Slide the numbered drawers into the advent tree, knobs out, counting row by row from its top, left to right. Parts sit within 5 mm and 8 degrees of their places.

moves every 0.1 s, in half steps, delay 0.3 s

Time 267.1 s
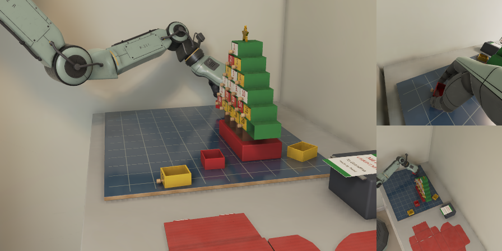C518 R527573553526591533579500438022t520528649i520586650m508552582r487549573e420535499

R431502439499456503500m500501497r500501497
R431504435501452502500
R431506428501448502500
R442506424500448500500m500501499r500501499
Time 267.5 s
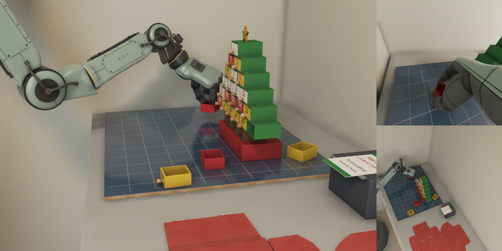C518 R513572541517591538592500461022t520528649i520586650m508552578r487550570e407546484

R454506421500450500500
R465506417498450501500
R486506411499452503500
R506506405501454502500
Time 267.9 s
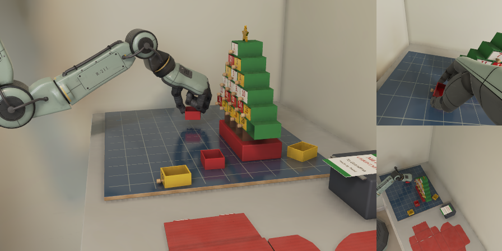C518 R498573525501591541600499498023t520528649i520586650m508554576r487551568e393553470

R516506410501460502500
R518510420498468501500
R517512440498478501500
R511512463500488500500
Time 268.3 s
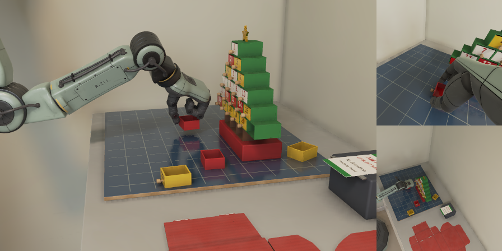C518 R496574505487591539594499533023t520528649i520586650m508554576r487551568e394553463

R505512481500494500500
R502512493
R500508500
R498504501498500501500
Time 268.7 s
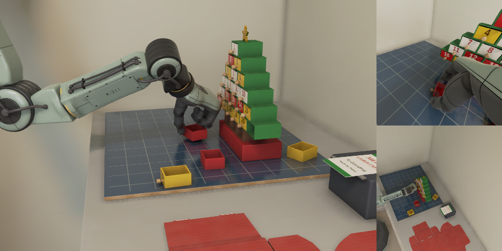C518 R499577494481591536588499547023t520528649i520586650m508554576r487551568e402551459

hold
hold
Rt500508499i501493499
Rt500503500i500498500
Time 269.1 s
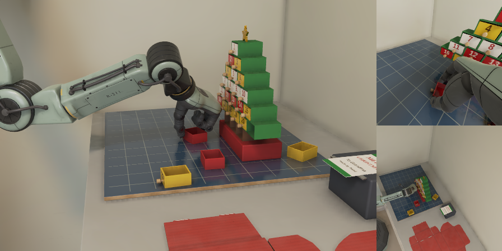C518 R498578493481591536588500548023t520528649i520586650m508554576r487551568e402551459

Rt500499500i500501500
hold
Rt500499500i500501500
Rt500499500
Rt500497500i500503500
hold
Rt500497500m500500501r500499501
Rm500499506r500498506
R500500500497500499500m500500507r500497508
R499498503489500494500m500500507r500498508
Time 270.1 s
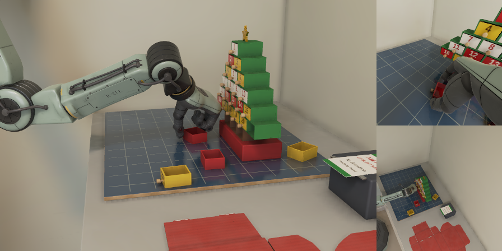C518 R498578493481591536588500548029t519524649i520590650m508554576r487551568e402551459

R498496507475500486500m500500507r500499506
R496494510459500478500m500499506r500500504
R494492511448500473500
R494496511446500472500
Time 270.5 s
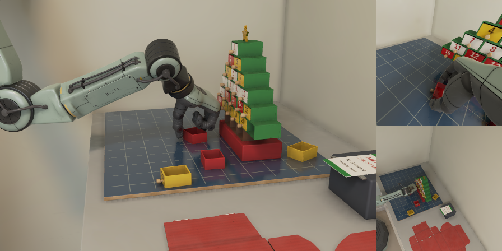C518 R498578493484594530588500547030t519522649i520590650m508554584r487548576e402551459

R494498513446500472500m500500501r500500501
R494500511448498471500
R496502510448498473500
R496506510448500473500
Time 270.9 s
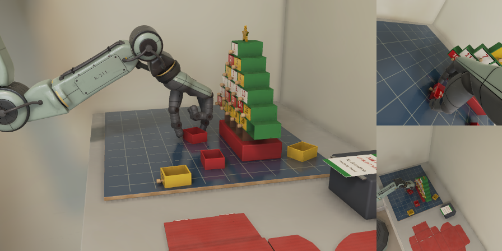C518 R498577494504600492588500547030t519522649i520591650m508553589r487548579e395553464

R495508509450500472500
R496508506456500476500
R498506505467500483500
R499504503480498488500
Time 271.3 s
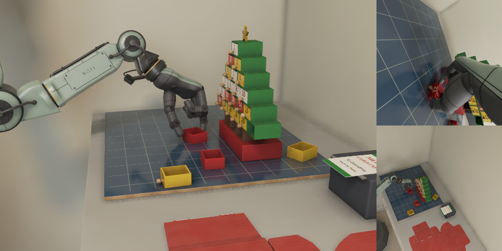C518 R498577495524586455588500547030t519522649i520591650m508553589r487548580e387554468

hold
R500500500
hold
R500500500
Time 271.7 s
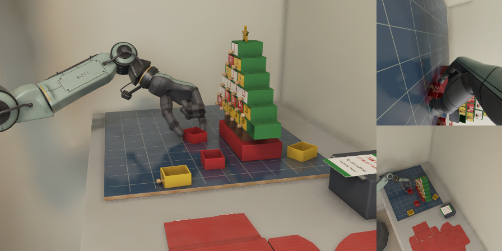C518 R498578495534571438588500548030t519522649i520591650m508553589r487548580e383555468

hold
hold
R499502498
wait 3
Rt501504500i500497500
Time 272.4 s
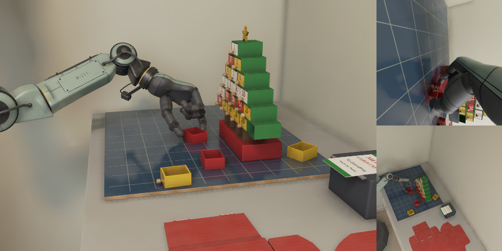C518 R498578495534571438588500548030t519522649i520591650m508553589r487548580e383555468

R500502500t500506500i500496500
Ri500496500
Rt500505500i500496500
Rt500501500i500499500
Rt500504499i500495499m500500499r500500499
Rt501508498i501491499m500500496r500500496
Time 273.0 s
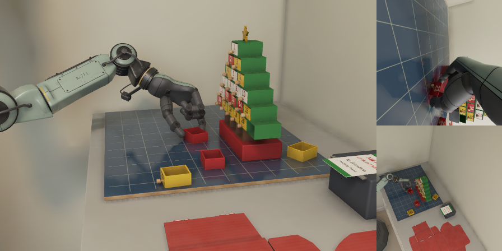C518 R498578495534571438588500548024t519527649i520588650m508553589r487548580e383555468

R500494500t501510498i501490499
R500472500t501510498i501490498m500500496r500500496
R500452496498496501500t501511498i501490498m500500496r500500497
R503454471497484499500i501490498m500500496r500500497
R508464443495470498500m500500496r500500497
R506476433494462496500m500500496r500501497
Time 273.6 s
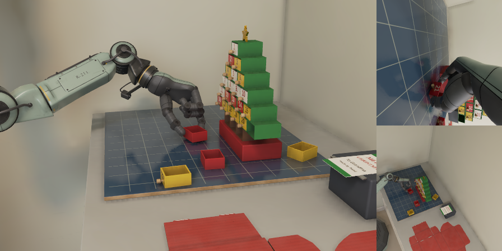C518 R498576495534571438588500548022t520528649i520586650m508553585r487548576e383555468

R507486435496462495500
R507492441496464495500m500500497r500501497
R507494448493466494500
R506494450493466494500m500501498r500501497
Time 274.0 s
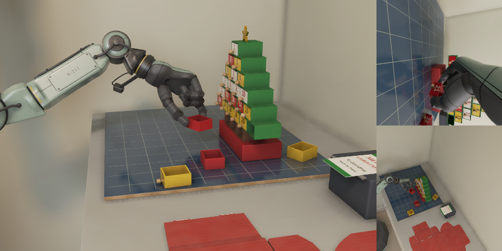C518 R500567485547568445576500565022t520528649i520586650m508553580r487549572e378555463

R504496451496468495500
R504496451498468494500
R507496452498466494500m500501499r500502499
R510496449498466494500
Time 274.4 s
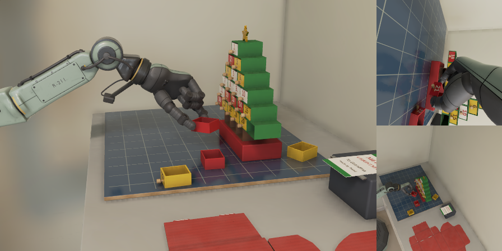C518 R502565474564564457556500583022t520528649i520586650m508553577r487550569e372556461

R511496442497464493500
R514496437497462493500
R517496433498460494500
R525494428500458494500
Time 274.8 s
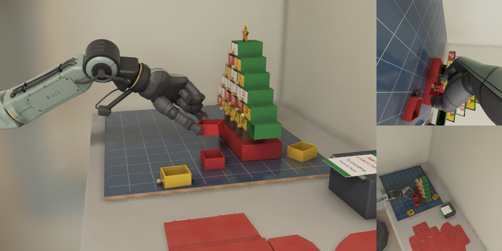C518 R504564463575561474532500595023t520528649i520586650m508554576r487552567e374556460

R534494433500464494500
R530496462499478498500
R521498494
R510498504498500501500
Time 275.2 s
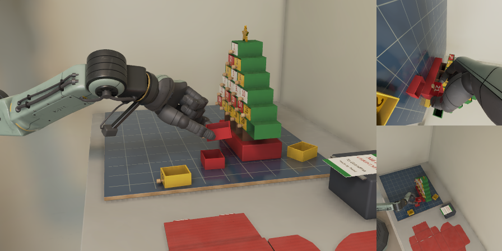C518 R508563449583555499502500600023t520528649i520586650m508554576r487552567e388554453

hold
hold
hold
R511500500
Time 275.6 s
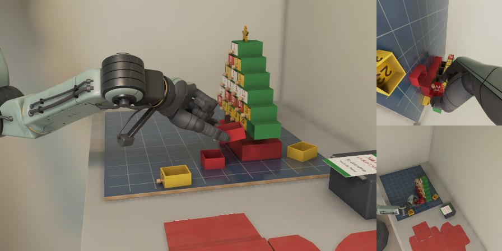C518 R513562445584554507492500600023t520528649i520586650m508554576r487552567e397551448

R520496501502498499500
R517496500
R511500500500500500500
R504506505
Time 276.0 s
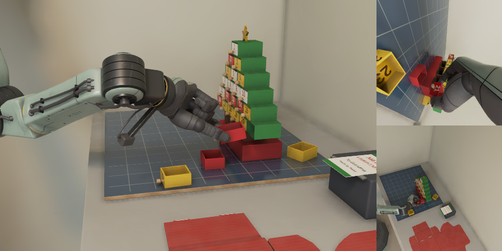C518 R514562444584554506492500600023t520528649i520586650m508554576r487552567e397551447

R501510508499500503500
R505504507500500504500
R513494501500498506500
R522488496500492515500t500510498
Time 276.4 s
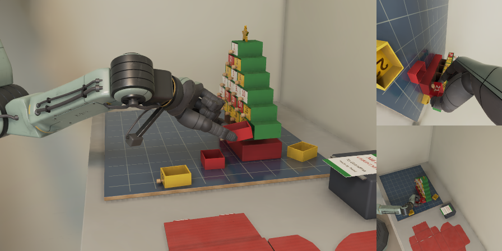C518 R517562445584554507492499600023t520528649i520586650m508554576r487552567e400551447

R530484495497488525500
R535484495497486525500
R532490498497488519500
R517494500497494510500
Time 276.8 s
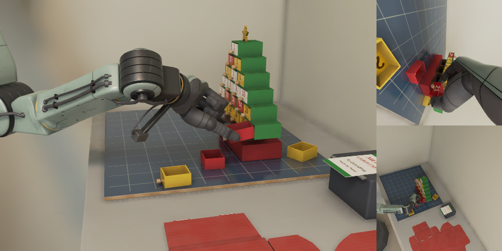C518 R519562446580559509489499599023t520528649i520586650m508554576r487552567e405548445

R504496500
R500498500500500500500
hold
Rt500508499i501492499
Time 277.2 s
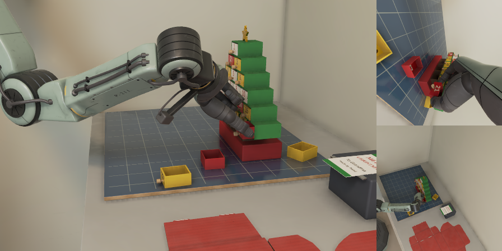C518 R525560445570570514481500598023t519528649i519586650m508554576r487552567e419542440

Rt500503500i500497500
Rt500499500i500501500
hold
Rt500499500i500501500
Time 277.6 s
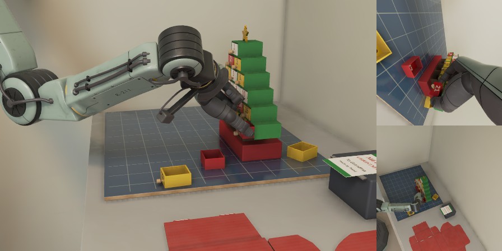C518 R525560445570570514481499598023t519528649i519586650m508554576r487552567e419541440

Rt500499500
Rt500498500i500502500
Ri500502500
hold
Rt500498500m500499506r500498505
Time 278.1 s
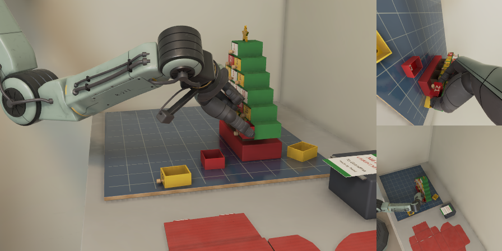C518 R525560445570570514481499598026t519526649i519588650m508554576r487552567e419541440

R498500501t501498500i500499500m500498509r500496508
R481500497m500498509r500497509
R462502496m500500507r500499507
R458508508m500500505r500500505
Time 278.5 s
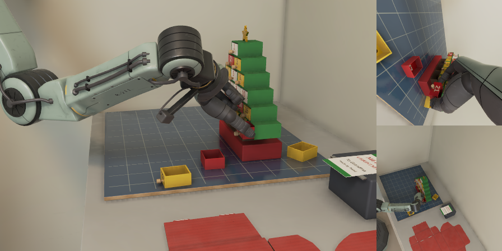C518 R525560445570570514481499598028t519524649i519590650m508554577r487552568e419541440

R463516526499500503500i500501500m500500503
R478516537m500500502
R494510539r500500501
R511504528m500500501
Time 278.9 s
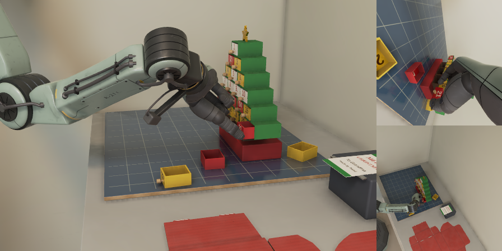C518 R519560445570570514481500598029t519523649i519589650m508552586r487549577e413544441

R522498513
R526496505i500499500
R521496505
R514498503
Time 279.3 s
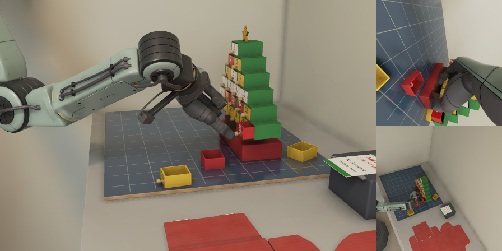C518 R516563453569571513481500598029t519523649i519590650m508552589r487548580e410547445

R510498503
hold
hold
hold
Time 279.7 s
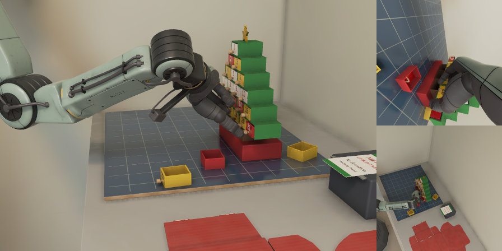C518 R521563454569571514481500598029t520523649i519590650m508552589r487549580e414545445

hold
Rt499500500
hold
R501500502
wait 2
R482500498499504498500t499501499
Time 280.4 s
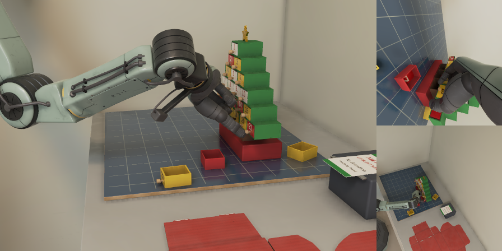C518 R521563454569571514481500598030t520522649i519590650m508552589r487549580e415545445

R466500496499512498500
R468504500500534496500t500501500
R477506507500556494500
R483508511500566494500t500500501
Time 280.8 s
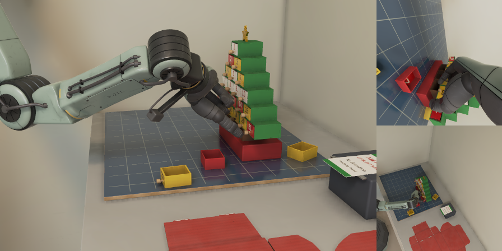C518 R519563454570571512483500599029t519523648i519590650m508552589r487549580e413546445

R487508511499566492500
R491508510497558493500
R492506507497550493500
R495506509497546493500
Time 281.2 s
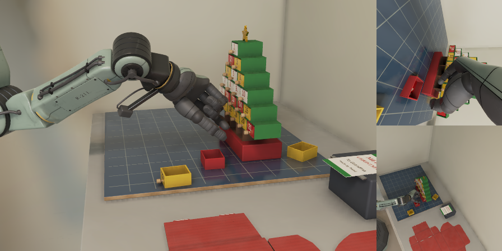C518 R514564454571569486519500598029t519523649i519590650m508552589r487549580e395553453

R497506508496542495500
R497506508496540495500
R497506508496538495500
R499506509497538497500
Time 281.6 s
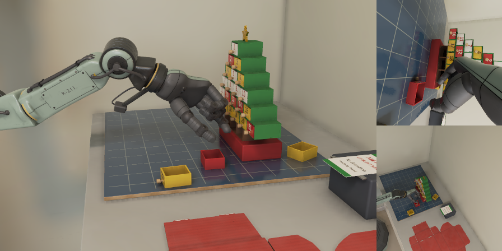C518 R512566454561565455560500580029t519523649i519590650m508552589r487549580e382555459

R498506507497538497500
R498506507495538498500
R498508507495542498500
R498510507495546498500
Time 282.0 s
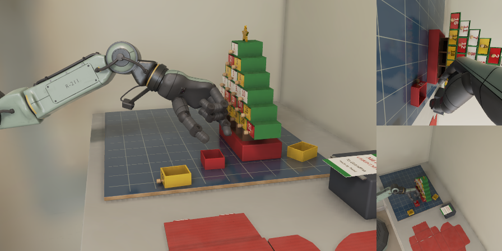C518 R511567455548562439579500562029t519523649i519590650m508552589r487549580e381555461

R498508507495544498500
R500506504495536498500
R499504503497524499500
hold
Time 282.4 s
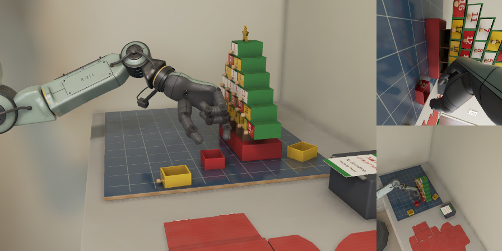C518 R509569456524559423595500530029t519523649i519590650m508552589r487549580e387554465

R498500501
hold
hold
R502518499
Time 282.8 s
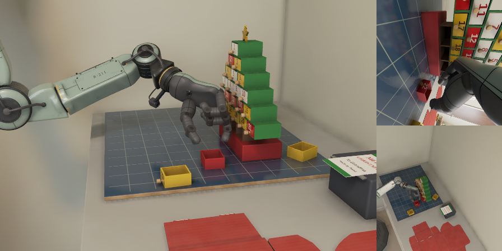C518 R509569456513557419599499515029t519523649i519590650m508552589r487549580e393553468

R502532499
R500534500498500501500
R500530500
R500524500
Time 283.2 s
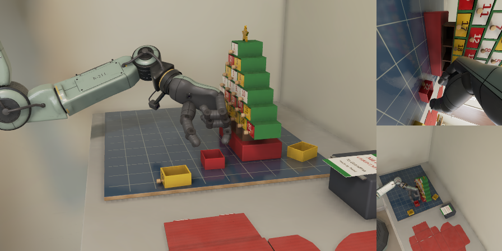C518 R509571456513558419599499515029t519523649i519590650m508552589r487549580e392553468

R500514500
hold
hold
hold
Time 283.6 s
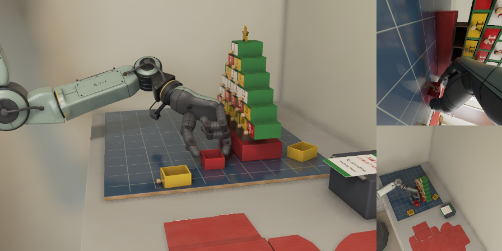C518 R509578456513557419599500515029t519523649i519590650m508552589r487549580e392553468

R500502500t500505500i500496500
Rt500506500i500495500
R500502500t500506500i500495500
Rt500501500i500499500
Rt501505499i501495499m500500499r500500499
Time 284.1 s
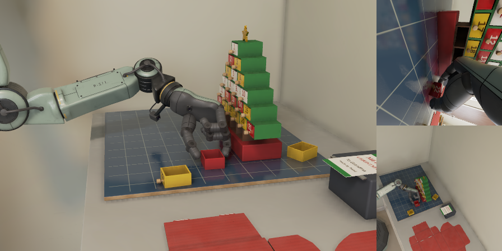C518 R509579456513557419599500515026t519525649i520588650m508552589r487549580e391553467

Rt501508498i501491498m500500497r500500496
Rt501511498i501489498m500500496
R497496499t501510498m500500496r500500496
R486482497500498500500t501511498i501489498m500500496r500500497
R473470498500492500500m500500496r500500497
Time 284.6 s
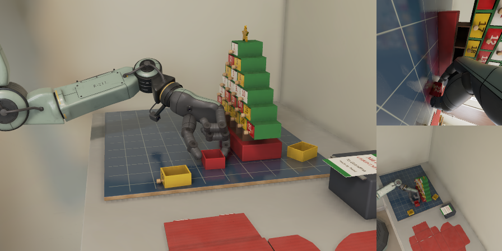C518 R509579456513557419599500515022t519527649i520586650m508552587r487549577e391553467

R470472512497474499500m500500496r500500497
R474480526493454498500m500500496r500501497
R478488532493444498500
R484494534495440498500m500500496r500501497
